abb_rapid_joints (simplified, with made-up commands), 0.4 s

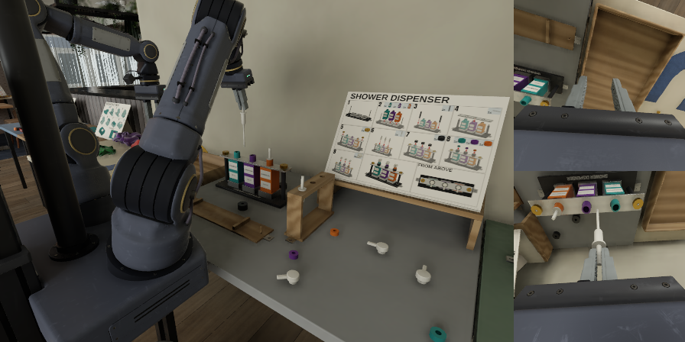R joints -32 45 12 58 -37 76 43, 567 52 325, 33 0 -94, -3 100 -1, 6. L joints 20 1 19 104 -21 75 15, 373 299 280, 0 0 -100, -19 98 0, 38. Torso joints 515. Base. Camera -163 -608 444, 72 60 -35, 63 -77 -2
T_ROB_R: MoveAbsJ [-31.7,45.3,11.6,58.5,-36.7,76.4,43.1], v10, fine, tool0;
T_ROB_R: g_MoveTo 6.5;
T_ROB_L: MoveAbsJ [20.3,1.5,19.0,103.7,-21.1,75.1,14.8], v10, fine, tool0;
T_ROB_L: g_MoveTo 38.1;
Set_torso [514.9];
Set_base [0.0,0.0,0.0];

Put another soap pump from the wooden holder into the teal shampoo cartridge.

T_ROB_R: MoveAbsJ [-32.5,50.8,14.8,52.0,-36.3,75.4,31.8], v150, fine, tool0;
T_ROB_R: g_MoveTo 0.0;
Set_base [-0.1,0.1,0.0];
